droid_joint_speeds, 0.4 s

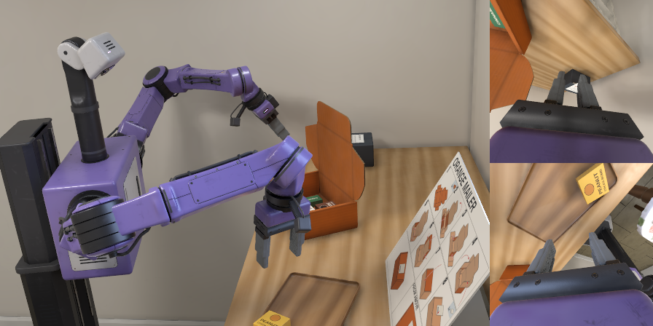R joints 148 60 43 87 -8 -127 -55, 472 -382 142, -12 18 -98, -88 -48 3, 66. L joints 150 59 51 114 -61 -93 91, 532 294 160, 52 15 -84, -27 96 0, 27. Torso joints 567. Base. Camera 440 -1428 742, -1 93 -36, 100 -2 -10

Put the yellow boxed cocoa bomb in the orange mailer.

[-0.11, 0.28, 0.02, -0.10, -0.17, -0.22, -0.66, 0.30, 0.00, 0.00, 0.00, 0.00, 0.00, 0.00, 0.00, 0.72, 0.000, 0.000, 0.000, 0.000]
